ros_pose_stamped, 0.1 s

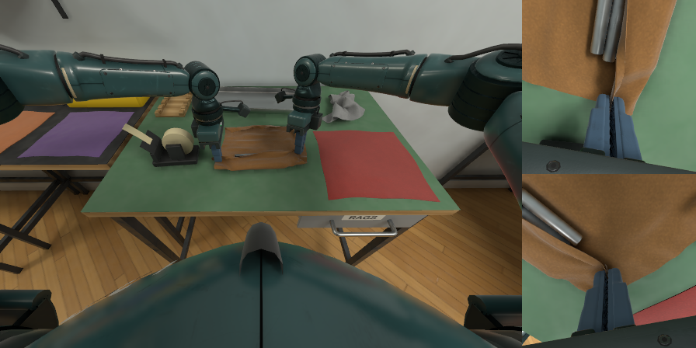R 524 -114 848, -18 0 -98, 83 -53 -15, 2. L 490 124 848, -4 0 -100, -100 -5 4, 2. Base. Head 0 50. Camera 106 0 1227, 64 0 -77, 0 -100 0
right_pose: {position: {x: 0.5236, y: -0.1137, z: 0.8480}, orientation: {x: -0.872, y: -0.482, z: 0.080, w: 0.042}}
right_gripper: {position: 0.0019}
left_pose: {position: {x: 0.4905, y: 0.1236, z: 0.8483}, orientation: {x: 0.723, y: -0.691, z: -0.015, w: 0.013}}
left_gripper: {position: 0.0025}
base: {forward: 0.0000, left: 0.0000, turn_left: 0.000}
head: {pan: 0.001, tilt: 0.872}

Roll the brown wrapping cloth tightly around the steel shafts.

right_pose: {position: {x: 0.5237, y: -0.1138, z: 0.8481}, orientation: {x: -0.872, y: -0.481, z: 0.080, w: 0.043}}
right_gripper: {position: 0.0179}
left_pose: {position: {x: 0.4914, y: 0.1236, z: 0.8483}, orientation: {x: 0.723, y: -0.691, z: -0.012, w: 0.010}}
left_gripper: {position: 0.0185}
head: {pan: 0.003, tilt: 0.872}
